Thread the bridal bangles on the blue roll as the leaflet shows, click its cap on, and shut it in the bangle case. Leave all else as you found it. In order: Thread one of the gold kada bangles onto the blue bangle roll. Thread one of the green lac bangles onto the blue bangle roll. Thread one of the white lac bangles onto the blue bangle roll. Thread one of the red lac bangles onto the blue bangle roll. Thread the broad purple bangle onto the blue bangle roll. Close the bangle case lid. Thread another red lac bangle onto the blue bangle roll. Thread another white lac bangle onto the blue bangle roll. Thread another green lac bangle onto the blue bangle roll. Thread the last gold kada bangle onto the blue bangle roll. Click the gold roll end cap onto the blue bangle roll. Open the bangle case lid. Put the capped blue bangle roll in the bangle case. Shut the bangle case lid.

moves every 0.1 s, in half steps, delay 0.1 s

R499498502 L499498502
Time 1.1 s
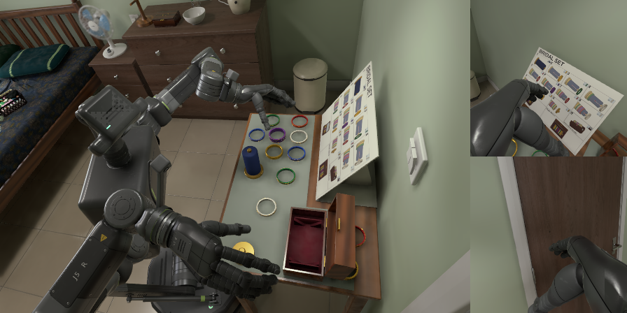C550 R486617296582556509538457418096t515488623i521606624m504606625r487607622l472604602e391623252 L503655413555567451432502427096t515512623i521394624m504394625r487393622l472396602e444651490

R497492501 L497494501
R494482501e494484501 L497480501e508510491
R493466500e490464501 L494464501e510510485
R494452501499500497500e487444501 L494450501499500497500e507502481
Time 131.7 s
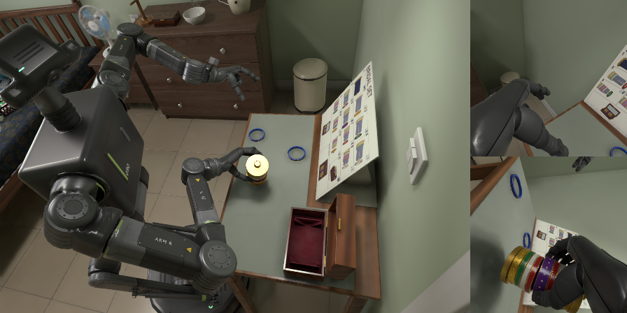C550 R477702401575564486538476589061t517508625i521584625m504584625r487581621l473584610e452673308 L478678481561574471450508414095t515508624i524399626m506398625r490460566l479461560e373627515

R522488438528522515500
R523488437528524515500
R522488438527524517500e480496445
R521486440528522515500t498539492m501487498r501495500e480490445
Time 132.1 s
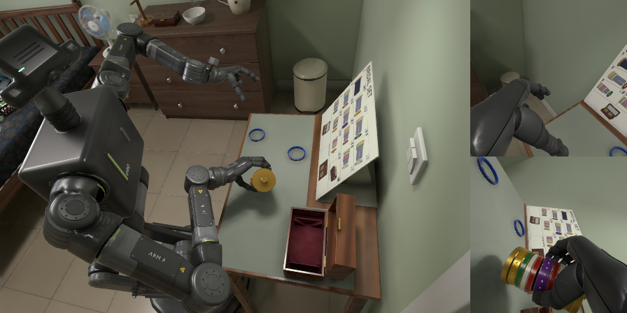C550 R482700388564576490556463574061t516508625i521584625m504584625r487581621l473584610e448674296 L478678481561574471450508414095t515508624i524399626m506398625r490460566l479461560e373627515

R522486438530522516500e477490446
R523488437530524516500e473490445
R522488438527524517500e474490448
R522488438527524517500e473486450
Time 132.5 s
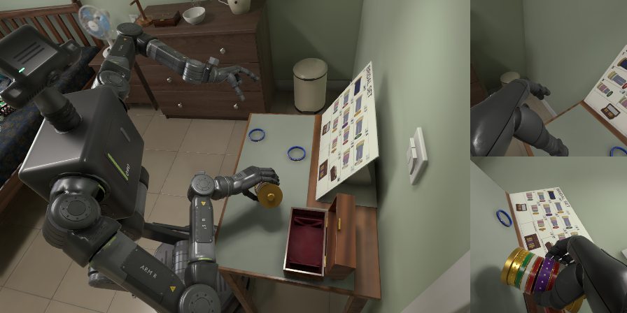C550 R486699376553585497571458556061t515507625i522583625m504584626r488581622l473584609e443672284 L478678481561574471450508414095t515508624i524399626m506398625r490460566l479461560e373627515

R522488436528524515500e471484449
R523488437530524516500e471482449
R522490436530522516500e470480450
R523488437528522515500e470478450
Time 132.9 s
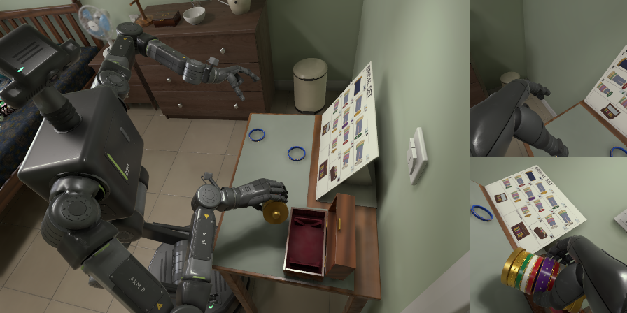C550 R491697365543590506583458535061t514507625i522583625m504584626r488581622l473584609e437669274 L478678481561574471450508414095t515508624i524399626m506398625r490460566l479461560e373627515

R522488436528524515500e469476455
R522488438528524515500e471474456
R526492440530524516500
R530494445530522516500
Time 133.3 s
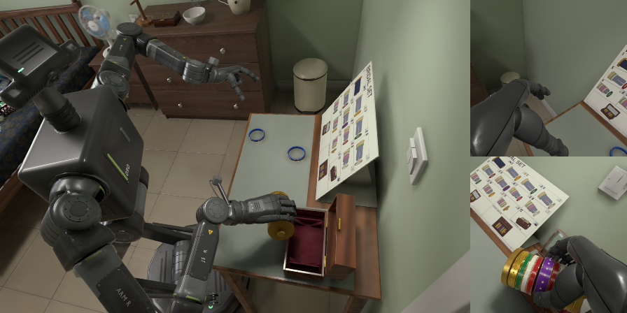C550 R495696353535592518592463514061t514507625i522583625m504584626r488581622l473584609e432664265 L478678481561574471450508414095t515508624i524399626m506398625r490460566l479461560e373627515

R537498452529522518500
R544502459527524517500
R549504471526522514500t502539492m500486497l500499500
R549506481525520513500
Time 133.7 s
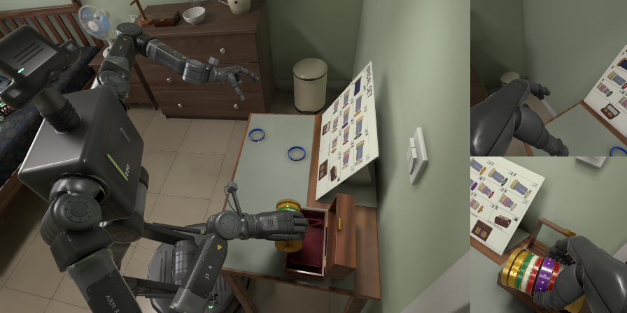C550 R501696344527591531596474493061t514507625i522583625m504585626r488581622l472584609e428661261 L478678481561574471450508414095t515508624i524399626m506398625r490460566l479461560e373627515

R541504488520516510500
R527502491512510507500
R512500496507506504500
hold
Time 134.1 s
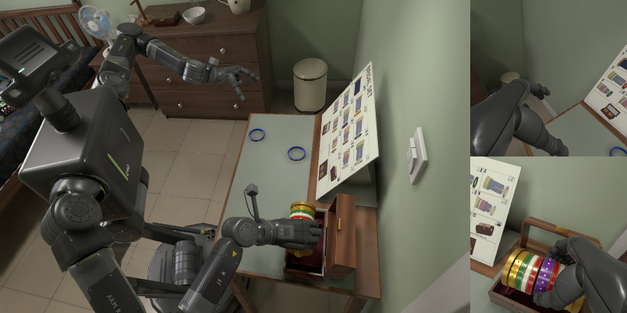C550 R509697342524588540596483479061t514507625i522583625m504584625r488581622l473584609e429662262 L478678481561574471450508414095t515508624i524399626m506398625r490460566l479461560e373627515

hold
hold
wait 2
Rt503539492i499478497l500498500
hold
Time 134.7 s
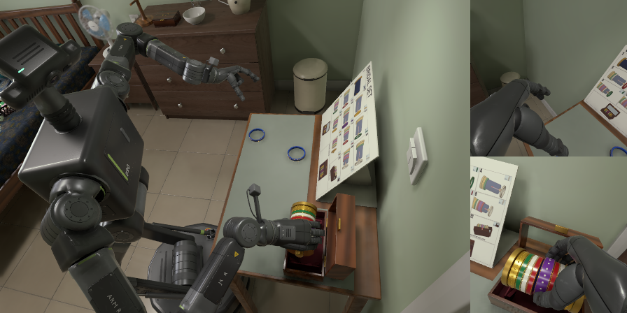C550 R510697342524588541596484478061t514507625i522583625m504584625r488581622l473584609e429662262 L478678481561574471450508414095t515508624i524399626m506398625r490460566l479461560e373627515

hold
hold
R505510496501498498500
R513524491
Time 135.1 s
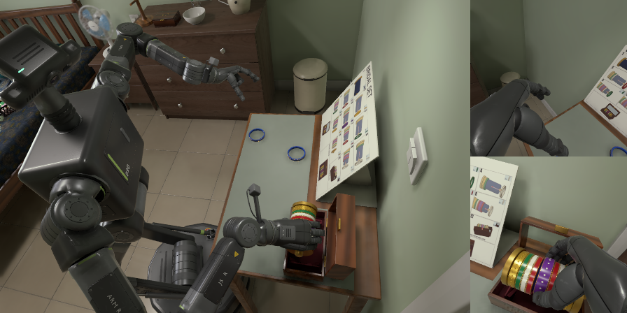C550 R510697342524588541596484478061t515507625i521583626m504584625r488581622l473582609e429662262 L478678481561574471450508414095t515508624i524399626m506398625r490460566l479461560e373627515

R514540490502498501500
R509548494e495512504
R502548497e494514506
R501542498e494514506
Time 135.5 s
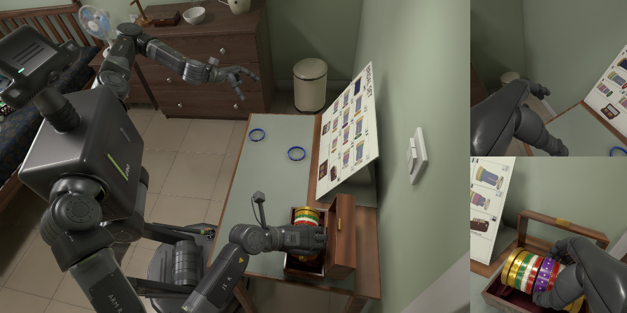C550 R512705341523588542597484479061t515507625i521583626m504584625r488581622l473582609e428664263 L478678481561574471450508414095t515508624i524399626m506398625r490460566l479461560e373627515

R498532499e494514506
R498524499e497512505
R498512499e496506502
Re499502502
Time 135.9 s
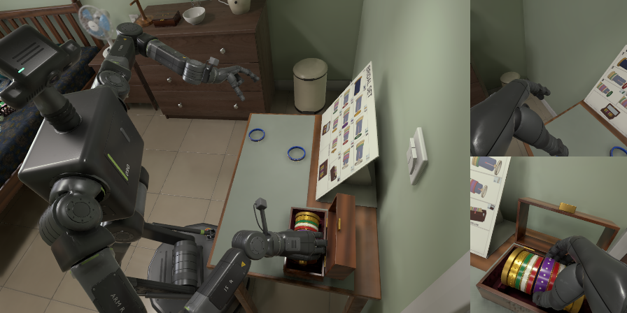C550 R512712341523588542597484479061t515507625i521583626m504584625r488581622l473582609e427667264 L478678481561574471450508414095t515508624i524399626m506398625r490460566l479461560e373627515

hold
hold
hold
Rt500520498i499489499m501493499r500498500l500499500
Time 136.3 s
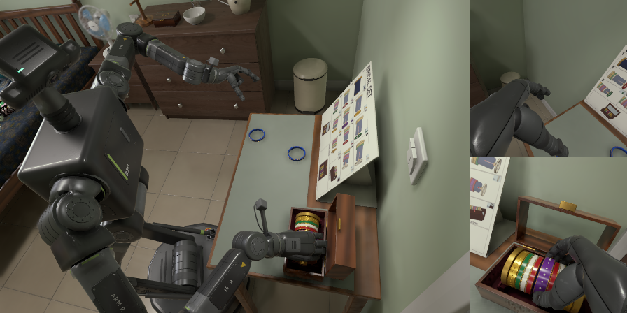C550 R512713341524588542596484479061t515507625i521583626m504584625r488581622l473582609e427667264 L478678481561574471450508414095t515508624i524399626m506398625r490460566l479461560e373627515

Rt500499500i500499500m500499500r500499500l500499500
Ri500501500m500501500r500501500l500501500
R498500499t500499500i500502500m500502500r500502500l500502500
Rt500499500i500502500m500503500r500503500l500503500
R500496500i500503500m500503500r500503500l500503500
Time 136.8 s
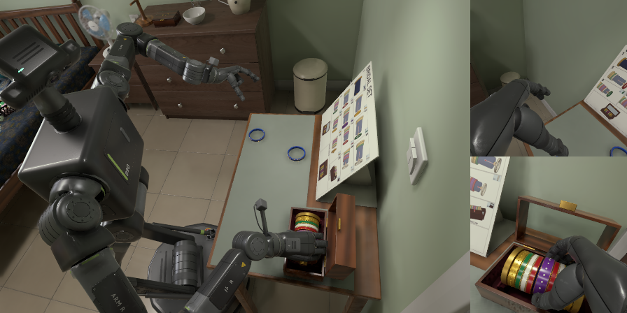C550 R512713341523588542596484479067t516504624i521586626m504586626r488583622l473584609e427667264 L478678481561574471450508414095t515508624i524399626m506398625r490460566l479461560e373627515

R500484500t500494500i500508500m500507500r500510500l500508499
R500468500t500492500i500510500m500509500r500512500l500511497
R499456497t500495500i500507500m500506500l500507498
R496448500499500502500l500504498
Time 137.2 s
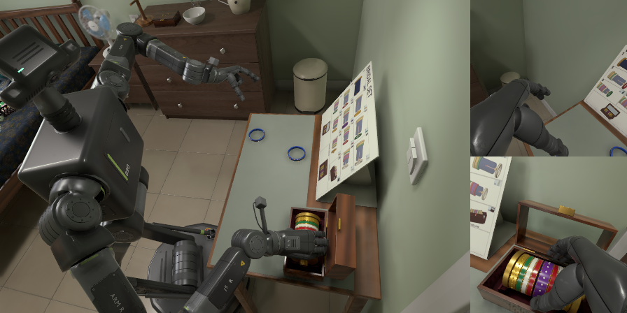C550 R512709341524588542596484479082t516497624i521595626m504595626r487594622l473594607e428666264 L478678481561574471450508414095t515508624i524399626m506398625r490460566l479461560e373627515

R492432502493500507500
R490414505489500514500e538456500
R508400503486502519500e555448511
R531396496483502523500e567446525
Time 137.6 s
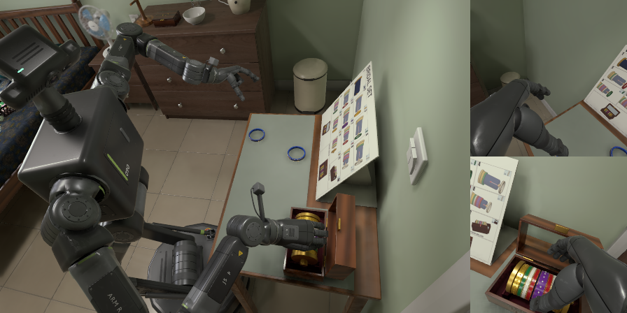C550 R510695341518591538597489479084t515497624i521596626m504596626r487596622l473594607e431661263 L478678481561574471450508414095t515508624i524399626m506398625r490460566l479461560e373627515

R560404491482502524500l499503499e575448542
R578420488482500524500
R588458484483500523500
R590490481484502521500
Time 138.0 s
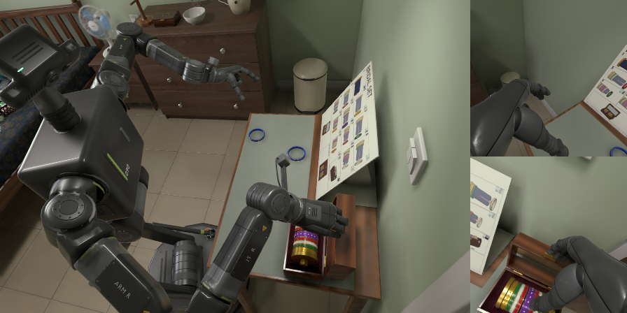C550 R522678339504596527598502479084t516497624i521596626m504596626r487596622l473597606e445651270 L478678481561574471450508414095t515508624i524399626m506398625r490460566l479461560e373627515

R573506482488502516500
R548506488492502509500
R524504492
hold
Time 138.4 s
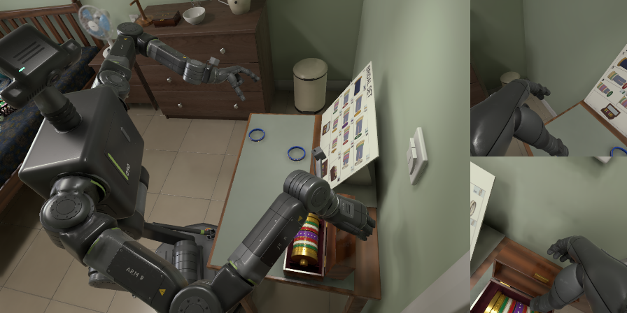C550 R535679337494598519597511477084t516497624i521596626m504596626r487596622l472597606e454647281 L479678481561574471450508414095t515508624i524399626m506398625r490460566l479461560e373627515

R499500497
hold
hold
hold
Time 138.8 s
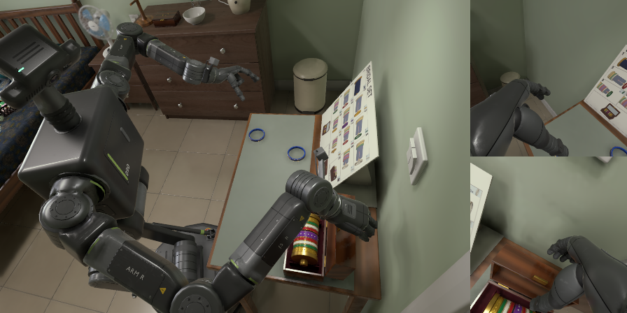C550 R535679336494598519597510477084t516497624i521596626m504596626r487596622l472597606e455646282 L478678481561574471450508414095t515508624i524399626m506398625r490460566l479461560e373627515

R498514499
R498532499
R500554500500498500500
R500562500
R493562500
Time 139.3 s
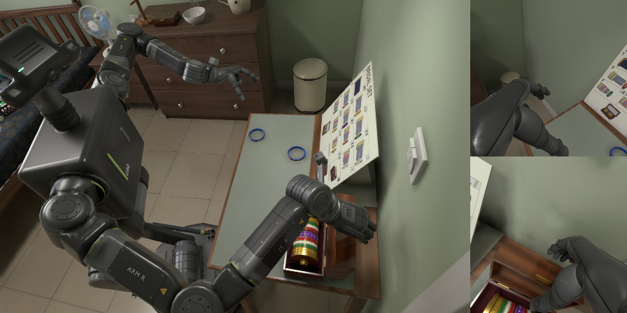C550 R535685336494598519597510477084t516497624i521596626m504596626r487596622l472597606e454649282 L478678481561574471450508414095t515508624i524399626m506398625r490460566l479461560e373627515

R482552503e488518490
R462524507
R444498510
R432490514
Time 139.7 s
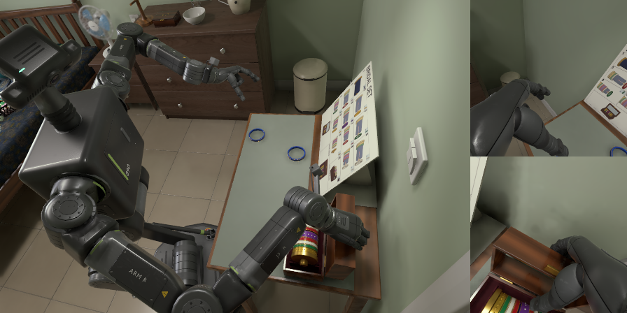C550 R532695337494598519597510478084t516497624i521596626m504596626r487596622l472598606e452653280 L479678481561574471450507414095t515508624i524399626m506398625r490460566l479461560e373627515

R432496514
R440506512499500494500l500498501
R451512510498500485500l500499500
R460516508495500473500
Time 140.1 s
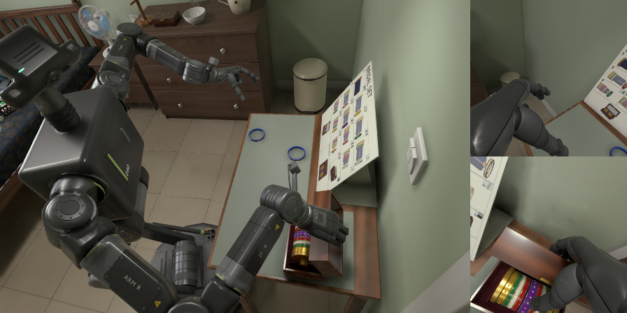C550 R520694340496598518597508478084t516497624i521596626m504597625r487597622l472597606e448654275 L478678481561574471450508414095t515508624i524399626m506398625r490460566l479461560e373627515

R465516507492500467500
R468518506491500461500
R468520506491500459500t500502500r500499500l499502499
R468522506489500460500t500508501i500497501m500498500l499504499
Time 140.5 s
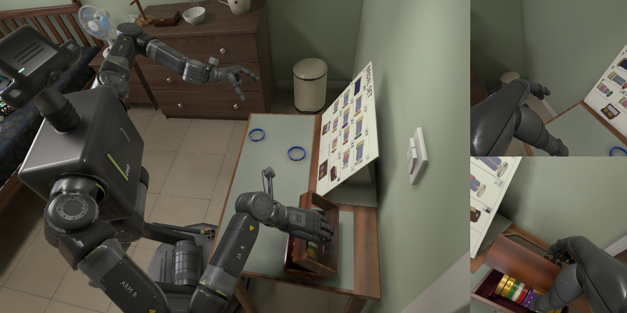C550 R513698341517598514597486478084t516497624i521596626m504596626r487597622l473593608e442659271 L478678481561574471450508414095t515508624i524399626m506398625r490460566l479461560e373627515

R471524505489500460500e473530495
R472526506491500459500t500507501i500497500m500498500r500495500l499499500
R475526506491500459500t500504500i500498500m500497500
R475528506491500461500i500498500
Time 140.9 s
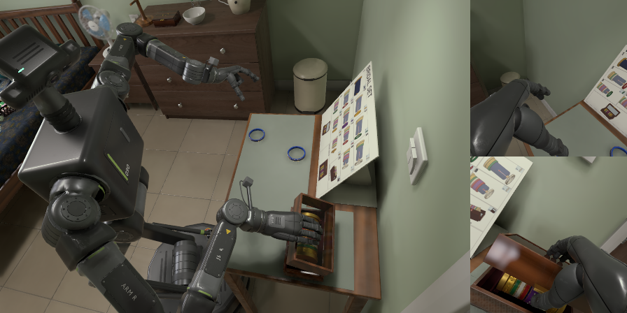C550 R508702342544590508589459480077t516503625i521594626m504596626r488595622l472595607e436666270 L478678481561574471450508414095t515508624i524399626m506398625r490460566l479461560e373627515

R478528505491500461500i500498500r500499500l500498501
R482530503491500461500t500501500m500498500
R485530502492500464500t499499500l500498501
R487524501494500472500l500498501
